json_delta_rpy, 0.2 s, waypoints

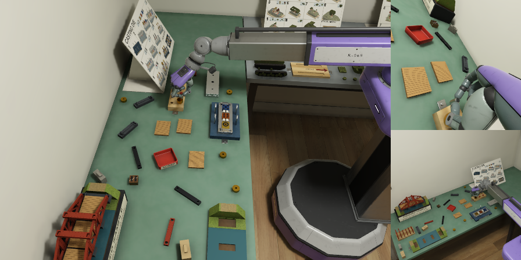R 841 -49 85, 0 0 -100, 81 59 0, 0, tips 17 37 104, 19 58 104, 6 34 79, -8 29 71, -17 31 63. Base. Camera 746 916 975, 2 -66 -75, -100 -6 2

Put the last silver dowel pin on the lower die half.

{"arm": {"position": {"x": -53.9, "y": 32.4, "z": 6.8}, "rotation": {"roll": 0.1, "pitch": 0.3, "yaw": -3.0}, "thumb": {"thumb_x": -0.1, "thumb_y": 0.9, "thumb_z": -1.0}, "index": {"index_x": 0.4, "index_y": -2.6, "index_z": -1.4}, "middle": {"middle_x": -0.1, "middle_y": -0.1, "middle_z": 0.3}, "ring": {"ring_x": -0.2, "ring_y": -0.2, "ring_z": -1.6}, "little": {"little_x": 0.5, "little_y": 0.2, "little_z": 1.1}}, "base": {"forward": -0.1, "left": -0.1, "turn_left": 0.0}}
